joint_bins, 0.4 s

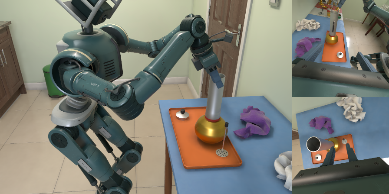R joints 90 39 -56 91 -105 100 30, 561 -199 315, 45 14 -88, 28 -96 -1, 35. L joints 53 49 -18 97 -64 89 -41, 468 201 300, 9 -89 -45, -99 -11 1, 110. Torso joints 321. Base. Camera 483 -1000 672, -18 86 -47, 98 20 -2

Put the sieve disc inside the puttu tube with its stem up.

105 121 110 120 104 113 154 70 128 128 128 128 128 128 128 255 128 128 128 128
